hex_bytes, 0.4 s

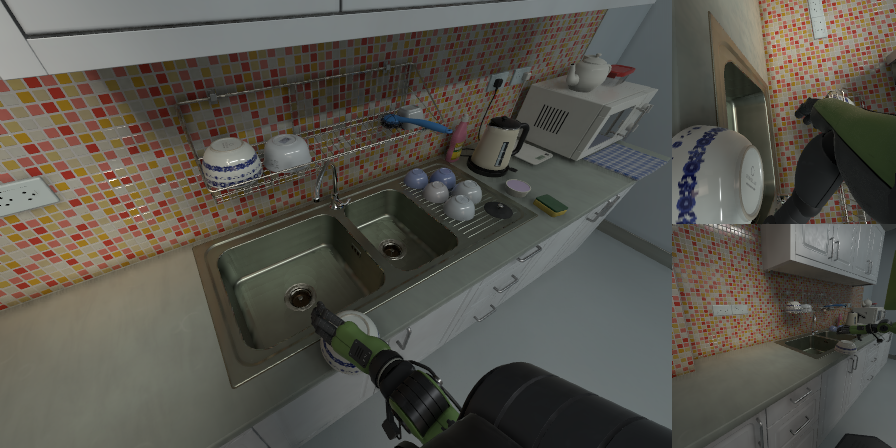R 31 592 294, 4 65 76, -91 -29 29, 96, tips 15 -36 106, 21 130 107, 4 130 108, -13 131 104. Base. Head -29 43. Camera 702, 0 68 73, 100 0 0

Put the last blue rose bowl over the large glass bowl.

81A7D7892A02A549CC000800800800800800800800800800800800800800800800800800
